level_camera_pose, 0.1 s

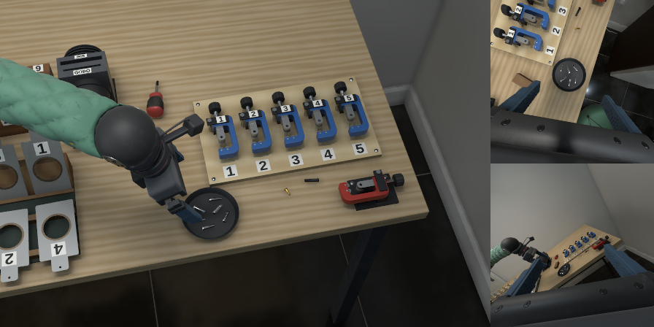R 195 921 217, -6 7 100, 93 37 3, 110. L -92 1028 549, 34 93 11, 29 0 -96, 110. Camera 1182, 1 87 50, 100 -1 0
R549730304494507600593537503110 L477757387534593511529500404110

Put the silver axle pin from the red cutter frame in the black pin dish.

done
